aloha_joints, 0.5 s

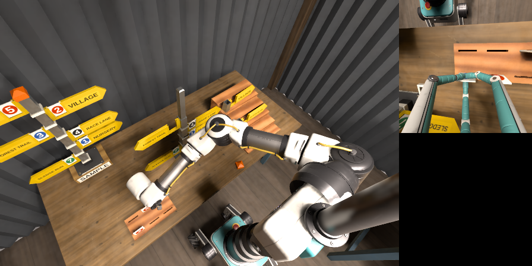R joints 77 -18 -114 75 81 -78 38, 421 243 52, 0 -16 -99, 49 86 -14, 0, tips 0 -5 199, 5 2 199, -8 5 199. Torso joints 354. Base. Camera 102 274 1104, 41 -34 -84, -60 -80 3
[1.342, -0.323, -1.985, 1.317, 1.414, -1.355, 0.661, 0.00, 0.000, -0.005, 0.199, 0.005, 0.002, 0.199, -0.008, 0.005, 0.199, 0.354, 0.000, 0.000, 0.000]

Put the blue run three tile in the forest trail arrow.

[1.451, -0.263, -1.884, 1.442, 1.476, -1.453, 0.682, 0.03, 0.000, 0.005, 0.194, -0.011, -0.005, 0.192, 0.007, -0.005, 0.193, 0.354, 0.000, 0.000, 0.000]
